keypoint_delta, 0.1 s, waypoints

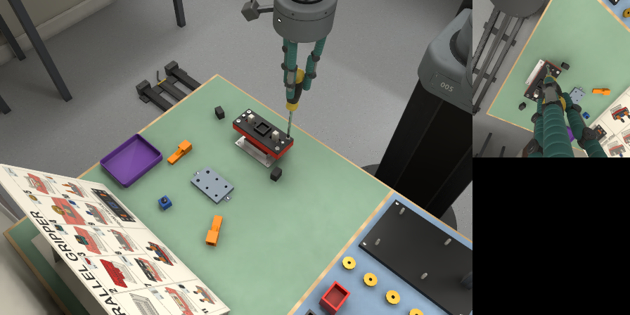R 97 571 573, 0 100 -1, 55 0 -84, 31. Base. Camera 809, -3 82 57, 100 3 0

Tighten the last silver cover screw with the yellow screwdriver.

R500498499501500493499500511 B500499500
